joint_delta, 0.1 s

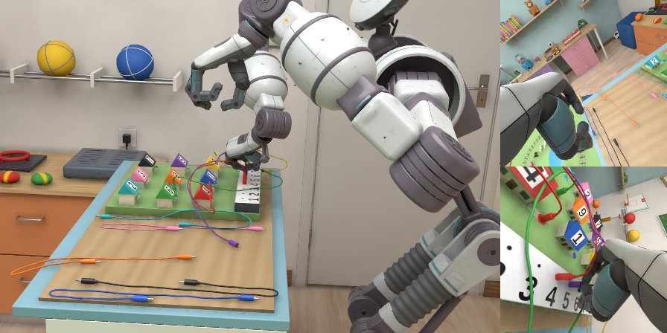R joints 139 22 -131 135 66 -105 114, 506 -170 98, -15 -62 -77, 97 -25 1, 0, tips 22 49 132, 28 70 134, 9 54 86. L joints 28 83 38 129 85 -92 34, 517 450 406, 0 0 -100, -100 1 0, 8, tips 24 -39 133, 26 -79 135, 9 -54 93. Torso joints 400. Base. Camera 319 1791 688, 9 -96 -28, -99 -10 5

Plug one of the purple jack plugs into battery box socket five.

R489493489493495507499501t503509497i502489497m500500498 L499505497497501505500501t500500500i500500500m500500499 B500500500
